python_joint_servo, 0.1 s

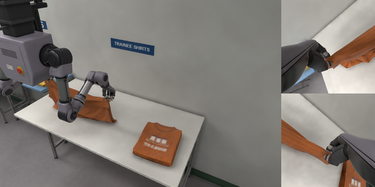R joints -12 2 133 2 -99 1, 333 -278 1058, -26 0 -97, 97 0 -26, 2, tips 16 43 122, 22 60 126, 5 59 125, -11 54 122, -30 54 109. L joints -15 19 133 15 -94 13, 334 320 1059, -26 0 -97, -97 0 26, 1, tips 16 -43 122, 22 -59 125, 5 -58 125, -11 -55 122, -30 -54 109. Torso joints 660. Base. Camera -662 -1059 1900, 76 38 -53, 46 -89 2
right.servo_j([-0.203, 0.043, 2.315, 0.033, -1.728, 0.025])
right.gripper.move(0.002)
right.move_thumb(0.016, 0.043, 0.122)
right.move_index(0.022, 0.060, 0.126)
right.move_middle(0.005, 0.059, 0.125)
right.move_ring(-0.011, 0.054, 0.122)
right.move_little(-0.030, 0.054, 0.109)
left.servo_j([-0.257, 0.330, 2.320, 0.264, -1.646, 0.220])
left.gripper.move(0.001)
left.move_thumb(0.016, -0.043, 0.122)
left.move_index(0.022, -0.059, 0.125)
left.move_middle(0.005, -0.058, 0.125)
left.move_ring(-0.011, -0.055, 0.122)
left.move_little(-0.030, -0.054, 0.109)
torso.move(0.660)
base.move(0.000, 0.000, 0.000)

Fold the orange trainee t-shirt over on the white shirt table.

right.servo_j([-0.195, 0.043, 2.311, 0.033, -1.730, 0.025])
right.gripper.move(0.000)
right.move_thumb(0.019, 0.066, 0.111)
right.move_index(0.021, 0.042, 0.118)
right.move_middle(0.005, 0.050, 0.121)
right.move_ring(-0.011, 0.053, 0.121)
left.servo_j([-0.249, 0.329, 2.316, 0.265, -1.649, 0.218])
left.gripper.move(0.000)
left.move_thumb(0.019, -0.067, 0.110)
left.move_index(0.021, -0.042, 0.118)
left.move_middle(0.005, -0.052, 0.122)
left.move_ring(-0.012, -0.053, 0.122)
left.move_little(-0.030, -0.055, 0.109)
base.move(0.005, 0.000, 0.000)
